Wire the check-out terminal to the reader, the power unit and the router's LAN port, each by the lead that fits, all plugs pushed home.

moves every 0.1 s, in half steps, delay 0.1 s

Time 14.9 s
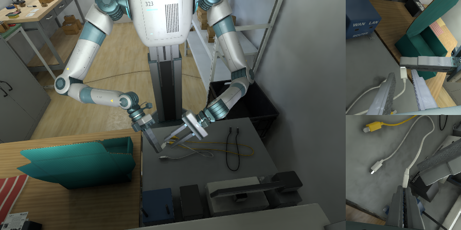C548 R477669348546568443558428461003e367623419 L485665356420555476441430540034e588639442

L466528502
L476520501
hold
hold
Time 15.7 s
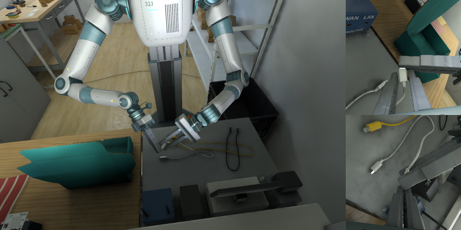C548 R477669348546568443558428461003e367623419 L479670356420555476441430540015e582642441

L500498502
hold
hold
R501498504500500500525
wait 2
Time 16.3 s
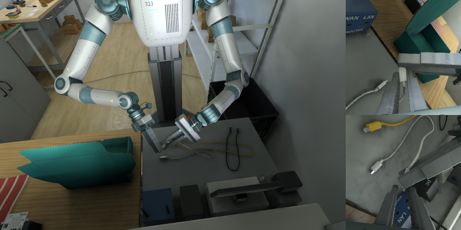C548 R477669349546568443558428461028e367623419 L479670356420555476441430540015e582642441

hold
R497494503 L516498507499498496500
R489486507 L542500513498494492500
R480476511 L578502509497486484500
R470466515 L607502495495478477500
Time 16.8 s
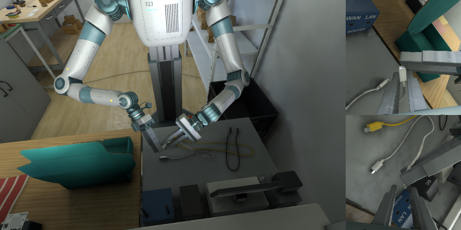C548 R476668349546568443558428461028e365622419 L483670357422557474438432539015e586641444

R470468515504504501500 L624502477491474469500
R476480511513510501500 L632502467490470465500
R485500507523516503500 L635504462490470465500
R493514504531522503500 L637504461492468465500
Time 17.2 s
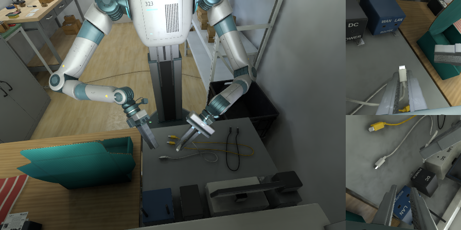C548 R471664351545569444557429458028e362620419 L501671354435566462424444533015e594639447

R498520502534524505500 L639510461492468465500
R503524505536526504500 L639516463490468463500
R503524505536526504500 L639526463490468463500
R503524505536528504500 L640532465490468463500
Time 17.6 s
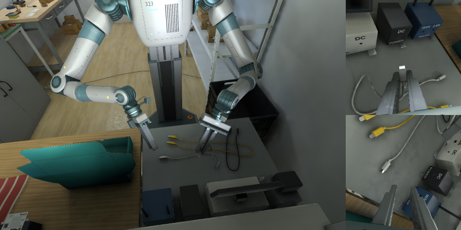C548 R471667351537580453551440438028e367620414 L524673346458575449409463520015e601636449

R503524505536528506500 L638536465492468465500e513496511
R505522505536526506500 L638538465492468463500e508498508
R503524505536526504500 L633538464492470465500
R503522505536526504500 L622538461491472467500
